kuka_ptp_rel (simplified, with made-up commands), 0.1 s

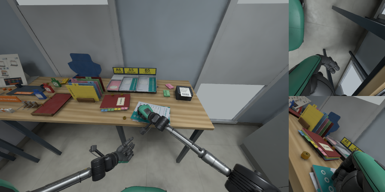R joints 28 21 -53 88 7 -20 27, 533 64 876, 44 35 -83, 64 52 56, 0, tips 21 44 80, 17 47 124, 6 44 75, -10 40 66, -22 39 60. L joints -1 53 -54 116 -10 -26 -133, 362 95 812, 80 -60 -5, 4 -3 100, 60, tips 15 -9 125, 24 -84 125, 7 -84 126, -10 -40 66, -21 -39 59. Torso joints 337. Base. Head 3 38. Camera 105 4 1404, 76 4 -65, 5 -100 0

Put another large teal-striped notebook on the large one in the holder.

R: PTP_REL {A1 -0.24, A2 -2.97, A3 0.30, A4 -1.63, A5 -1.78, A6 -0.60, A7 -0.20}
L: PTP_REL {A1 0.08, A2 -0.05, A3 -0.06, A4 -0.03, A5 0.06, A6 -0.06, A7 -0.05}
L: GRIP(59.7)
